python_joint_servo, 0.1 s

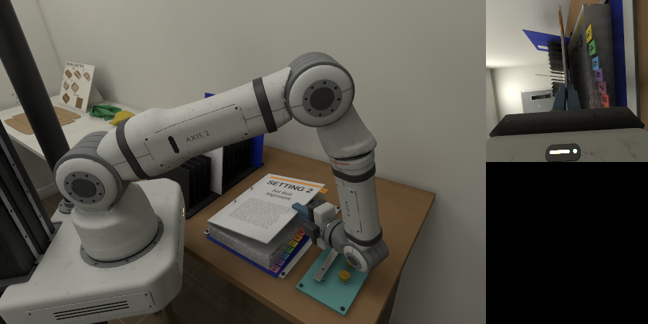R joints 9 67 100 58 89 98, 469 129 79, -38 91 -14, 9 -11 -99, 4. Torso joints 583. Base. Camera 275 -510 609, 8 87 -49, 99 -14 -8
arm.servo_j([0.151, 1.175, 1.750, 1.008, 1.546, 1.712])
arm.gripper.move(0.004)
torso.move(0.583)
base.move(0.000, 0.000, 0.000)

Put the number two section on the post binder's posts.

arm.servo_j([0.151, 1.186, 1.744, 1.009, 1.548, 1.710])
arm.gripper.move(0.000)
